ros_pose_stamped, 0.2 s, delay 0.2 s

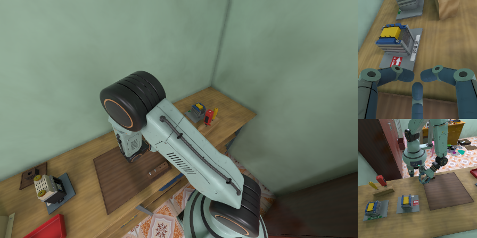R 432 4 127, 29 -74 -61, -76 22 -61, 13, tips 0 -14 133, 12 7 133, -13 8 132. Base. Camera 33 164 768, 55 -39 -73, -58 -82 0
pose: {position: {x: 0.4325, y: 0.0036, z: 0.1273}, orientation: {x: 0.450, y: -0.777, z: 0.435, w: 0.068}}
gripper: {position: 0.0129}
thumb: {thumb_x: 0.0000, thumb_y: -0.0142, thumb_z: 0.1326}
index: {index_x: 0.0122, index_y: 0.0071, index_z: 0.1328}
middle: {middle_x: -0.0130, middle_y: 0.0076, middle_z: 0.1324}
base: {forward: 0.0000, left: 0.0000, turn_left: 0.000}

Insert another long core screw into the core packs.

pose: {position: {x: 0.3905, y: 0.0515, z: 0.1223}, orientation: {x: 0.280, y: -0.918, z: 0.281, w: -0.018}}
gripper: {position: 0.0134}
thumb: {thumb_x: 0.0000, thumb_y: -0.0148, thumb_z: 0.1334}
index: {index_x: 0.0123, index_y: 0.0072, index_z: 0.1327}
middle: {middle_x: -0.0132, middle_y: 0.0077, middle_z: 0.1325}
